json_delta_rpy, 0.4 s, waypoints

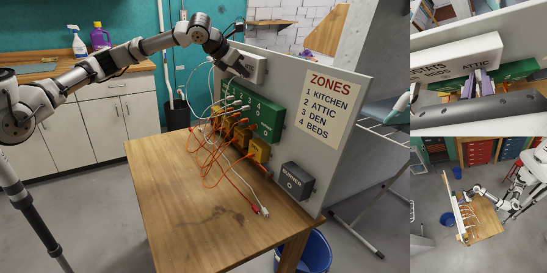R 931 39 373, 75 2 -66, 2 -100 -1, 13. Base. Camera 494 -615 585, 34 78 -52, 91 -40 0

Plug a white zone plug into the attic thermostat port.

{"arm": {"position": {"x": -0.7, "y": -0.7, "z": 1.0}, "rotation": {"roll": 0.0, "pitch": 0.1, "yaw": -0.1}, "grip": 0.21}, "base": {"forward": -0.1, "left": 0.0, "turn_left": 0.0}}
